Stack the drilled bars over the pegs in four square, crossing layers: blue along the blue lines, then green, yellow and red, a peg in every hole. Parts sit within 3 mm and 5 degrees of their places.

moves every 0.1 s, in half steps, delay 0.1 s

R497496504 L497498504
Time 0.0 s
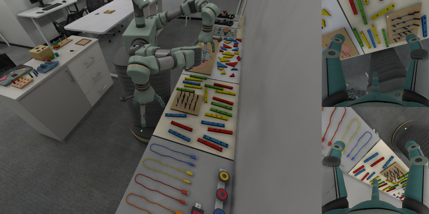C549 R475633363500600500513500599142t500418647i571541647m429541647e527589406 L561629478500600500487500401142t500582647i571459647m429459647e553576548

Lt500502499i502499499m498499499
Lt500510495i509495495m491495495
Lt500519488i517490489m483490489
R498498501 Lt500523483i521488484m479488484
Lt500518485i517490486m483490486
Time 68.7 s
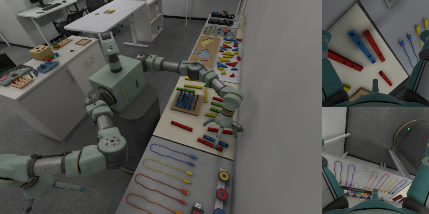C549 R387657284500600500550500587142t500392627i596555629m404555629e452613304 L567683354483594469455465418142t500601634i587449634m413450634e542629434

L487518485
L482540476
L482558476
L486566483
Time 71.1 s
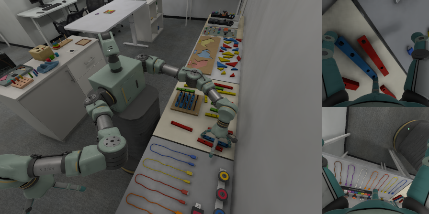C549 R387657284500600500550500587142t500392627i596555629m404555629e452613304 L564700349483594469455465418142t500587644i582455640m418454640e540639429

Lt500492503i501498499
Lt500505498i494502504m509504505
Lt500503498i489506506m514507507
Lt500499500i485508508m517509509
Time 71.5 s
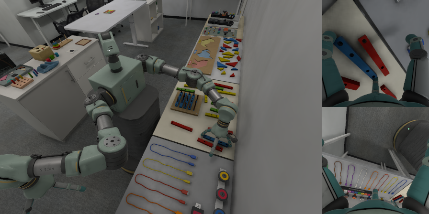C549 R387657284500600500549500587142t500392627i596555629m404555629e452613304 L565700349483594469456465418142t500585645i582454640m420456641e540639430

Lt500496501i485507507m516507507
L497498504
hold
hold
L497488504
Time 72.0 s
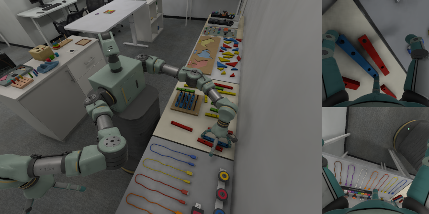C549 R387657284500600500549500587142t500392627i596555629m404555629e452613304 L565700349483594469455465418142t500581646i582458640m421459642e540639430

L497472504
L497444506
L496416509498496501500
L496400521498488501500
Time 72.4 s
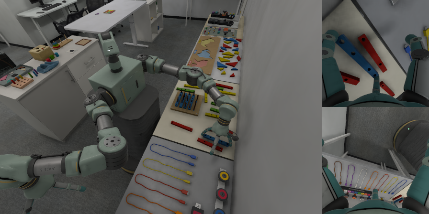C549 R387657284500600500549500587142t500392627i596555629m404555629e452613304 L564689350483593468457464417142t500581646i582458640m421460642e541634431

L496402537500476500500
L495422553500466500500
L496444562500460500500
L496466566500458500500
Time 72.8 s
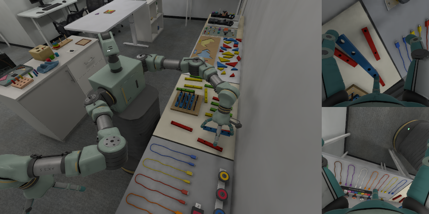C549 R387657284500600500550500587142t500392627i596555629m404555629e452613304 L564677357490593466472464411142t500581646i582458640m421460642e546624444

L496480566500456500500
L494492567500456500500
L496496566500456500500
L495498569501456502500
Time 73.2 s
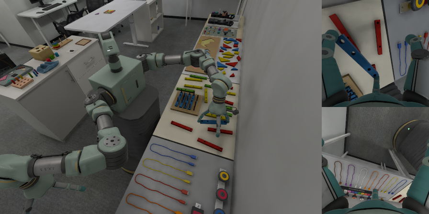C549 R387657284500600500549500587142t500392627i596555629m404555629e452613304 L564675369500593464498464407142t500581646i582458640m421460642e549622460

L496498571501456502500
L496498574501456502500
L496496574500456500500
L496496574500456500500
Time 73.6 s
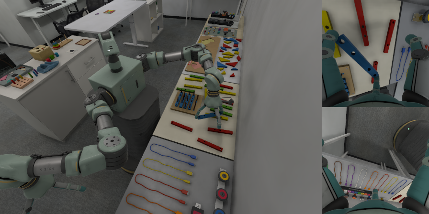C549 R387657284500600500549500587142t500392627i596555629m404555629e452613304 L563675382509593466524464410142t500581646i582458640m421460642e550620473

L496498574500456500500
L495500576501456502500
L495500576501456502500
L493498577500456500500
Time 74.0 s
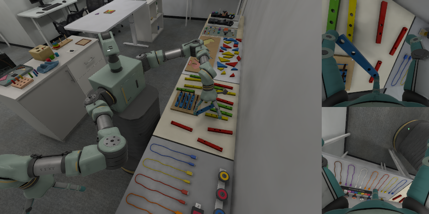C549 R387657284500600500550500587142t500392627i596555629m404555629e452613304 L563675397519593470551464422142t500581646i582458640m421460642e549620484

L493500577500458500500
L492500580500458500500
L492500580501456502500
L492502580501456502500
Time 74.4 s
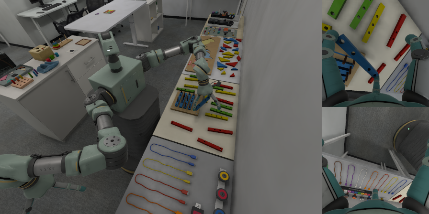C549 R387657284500600500550500587142t500392627i596555629m404555629e452613304 L562675410526593475568464436142t500581646i582458640m421460642e547619495

L491504581501456502500
L489506578500458500500
L490506572502462499500
L491506558502470499500
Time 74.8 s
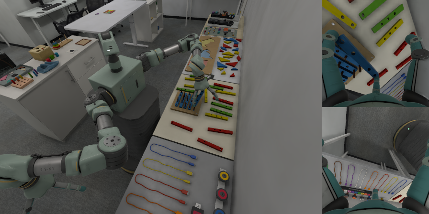C549 R387657284500600500550500587142t500392627i596555629m404555629e452613304 L560677424531593483583464457142t500581646i582458641m421460642e544620505

L494506542501478502500
L496504525501488502500
L497502511500494500500
hold
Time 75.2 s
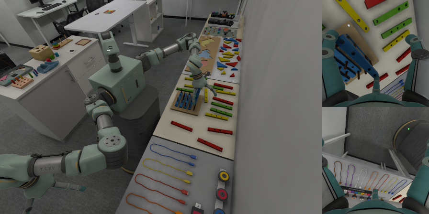C549 R387657284500600500550500587142t500392627i596555629m404555629e452613304 L560678430533594487587465466142t500581646i582458641m421460642e543621508

hold
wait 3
L500498500
hold
hold
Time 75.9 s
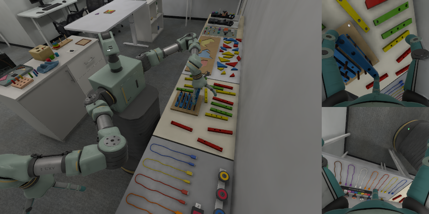C549 R387657284500600500549500587142t500392627i596555629m404555629e452613304 L560678430533594487587465466142t500581646i582458641m421460642e543621508

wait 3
L499508503501500502500
L501520502500500504500
L500526500
L500524500
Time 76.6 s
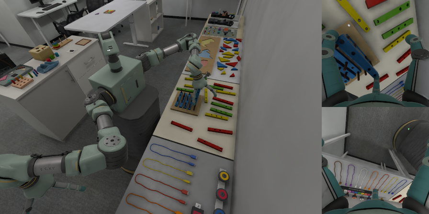C549 R387657284500600500550500587142t500392627i596555629m404555629e452613304 L560681430531594487588466466142t500581646i582458641m421460642e544623508

L498528501
L498536501
L499548503
L499554503
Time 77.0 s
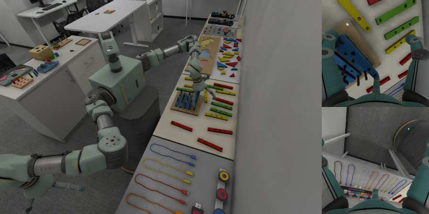C549 R387657284500600500549500587142t500392627i596555629m404555629e452613304 L560687429531594487588467466142t500581646i582458641m421460642e544626507

L499550503
L498540501
L498522501
hold
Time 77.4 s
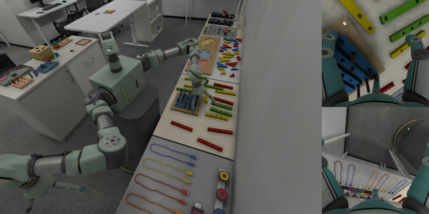C549 R387657284500600500550500587142t500392627i596555629m404555629e452613304 L560696430531594487588467466142t500581646i582458641m421460642e545631507

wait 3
Li486505506m514505506
L501498502t500503499i489503505m510502505
L503498501t500511494i498498500m501497499
Lt500518489i505493495m493492493
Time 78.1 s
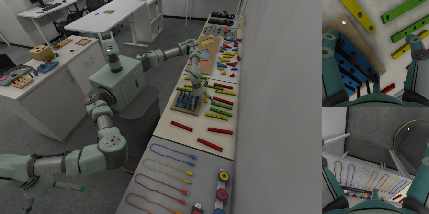C549 R387657284500600500550500587142t500392627i596555629m404555629e452613304 L560696430531594487588467466142t500584644i582459640m420459642e545631507

L503498501t500517490i507492494m492491492
L500496500i506492494m492491492
L500482500i502496496m496495496
L500462500i500498499m499498499
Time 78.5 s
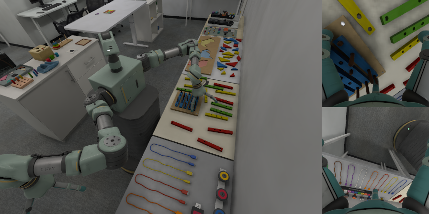C549 R388657284500600500549500587142t500392627i596555629m404555629e452613304 L561696429531594487588467466142t500601634i588450634m412449634e545631507

L498436501
L498418501500498500500e495452498
L504420500500494500500
L512436498501486497500
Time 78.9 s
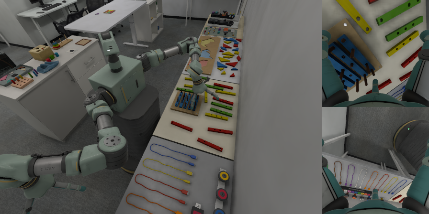C549 R387657284500600500549500587142t500392627i596555629m404555629e452613304 L561685429531594487588466467142t500601634i588449634m412449634e544623507

L525458495501474497500
L535472492500464496500
L539480492500458496500
L539486492499458494500
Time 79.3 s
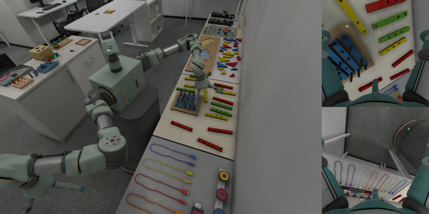C549 R387657284500600500550500587142t500392627i596555629m404555629e452613304 L567677428535593494592465485142t500601634i588449634m412449634e545619502

L539490492499456494500
L538494490499456494500
L536496491501456493500
L536496491502456495500
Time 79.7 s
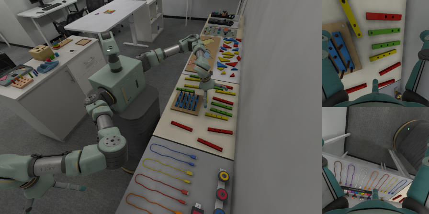C549 R387657284500600500549500587142t500392627i596555629m404555629e452613304 L574676427538592503592462508142t500601634i588449634m412449634e547618494

L534496490502456495500
L534496490502456495500
L531496490503456494500
L531498490503456494500
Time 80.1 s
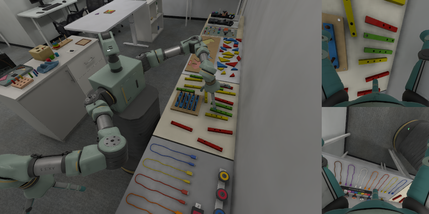C549 R387657284500600500549500587142t500392627i596555629m404555629e452613304 L580676425539591515585458533142t500601634i588449634m412449634e548617485

L530498488503456494500
L530500488502456495500
L529502486503456496500
L527506487504456495500
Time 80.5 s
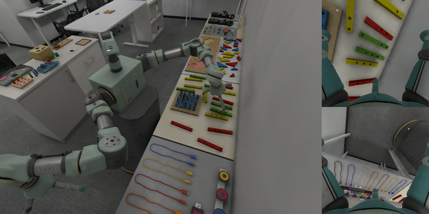C549 R387657284500600500550500587142t500392627i596555629m404555629e452613304 L586676423536589527571455555142t500601634i588449634m412449634e549617474

L526508485504456495500
L526510485504456495500
L524514486503460496500
L521518488503464498500
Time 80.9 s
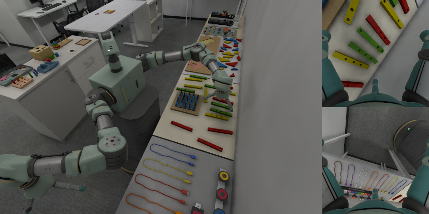C549 R387657284500600500549500587142t500392627i596555629m404555629e452613304 L591678420528588539552452571142t500601634i588449634m412449634e548619461

L514520492503472498500
L510516494503482496500
L503510498501490497500
hold
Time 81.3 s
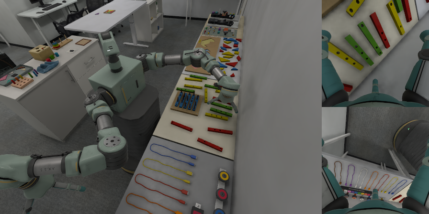C549 R387657284500600500549500587142t500392627i596555629m404555629e452613304 L594681418522586545539450577142t500601634i588449634m412449634e548622454

hold
hold
L504506511500502500500
L511518519
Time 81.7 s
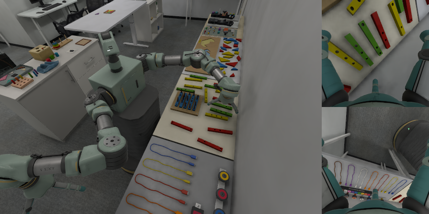C549 R387657284500600500550500587142t500392627i596555629m404555629e452613304 L594682418522586545538450578142t500601634i588449634m412449634e548622454

L516542528
L517560530498502501500
L511566524
L506558515
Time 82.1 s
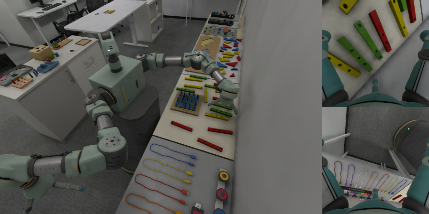C549 R387657284500600500550500587142t500392627i596555629m404555629e452613304 L597692423522587545539450578142t500601634i588449634m412449634e549628457

L500542504
L499528503
L498514501
hold
